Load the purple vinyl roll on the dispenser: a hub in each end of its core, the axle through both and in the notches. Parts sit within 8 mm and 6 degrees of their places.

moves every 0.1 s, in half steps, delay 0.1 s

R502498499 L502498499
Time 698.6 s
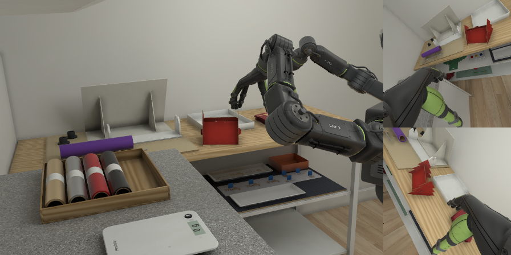C516 R593593678500600500428500569096t515488623i521606624m504606625r487607622l472604602e675584671 L544582567500600499573499431096t515512623i521394624m504394625r487393622l472396602e554573486

R502494501 L502492499
R502482501e500484500 L502482501e500484500
R502466499e500468500 L504466501e500466500
R502452499e500456500 L504452501e499456502
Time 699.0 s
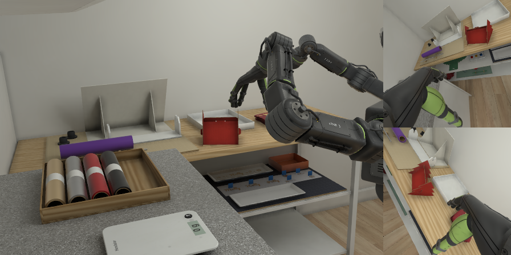C516 R593590678501600500428501569096t515488623i521606624m504606625r487607622l472604602e675583671 L544580567500600499573499431096t515512623i521394624m504394625r487393622l472396602e554572486

R502446499e499452498 L502446499e499454504
R502448501e498454499 L502448499e499456502
R502454501e500458500 L502454499e500456500
R504456499e500458500 L502456501e500456500
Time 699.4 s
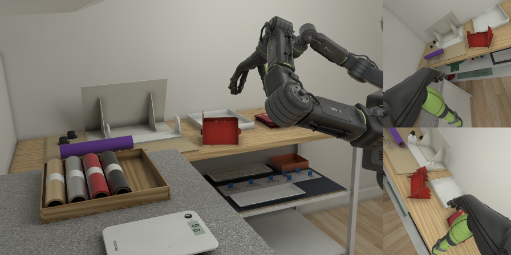C516 R593579678500600500428500569096t515488623i521606624m504606625r487607622l472604602e675572671 L544568567500600499573499431096t515512623i521394624m504394625r487393622l472396602e554562486

R504456499e502458501 L502456499e500458500
R502458499e500458500 L504456499e500458500
R502462499e502462501 L504462499e501462498
R502474501e503472503 L502474499e499468496
